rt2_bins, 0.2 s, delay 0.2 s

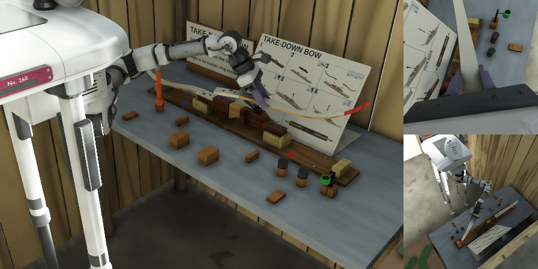R 773 -182 1003, 24 -51 -83, -90 -44 1, 37. Base. Camera -316 -922 1682, 62 58 -53, 69 -73 1

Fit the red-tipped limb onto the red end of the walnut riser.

0 143 124 101 128 129 97 255 128 128 128
